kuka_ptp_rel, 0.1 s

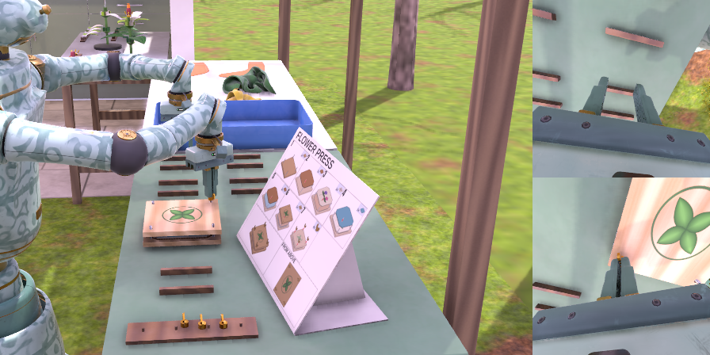R joints 93 7 -78 67 115 -117 -24, 587 -22 71, 1 0 -100, -85 -52 -1, 3. L joints 95 53 -78 105 126 -118 2, 511 265 102, 0 0 -100, -100 -1 0, 39. Torso joints 229. Base. Camera 563 -1607 735, 10 93 -37, 100 -10 2

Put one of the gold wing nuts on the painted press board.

R: PTP_REL {A1 1.09, A2 0.30, A3 -1.80, A4 0.34, A5 0.83, A6 1.55, A7 12.42}
R: GRIP(0.0)
L: PTP_REL {A1 0.05, A2 0.03, A3 -0.02, A4 0.14, A5 0.03, A6 -0.02, A7 0.12}
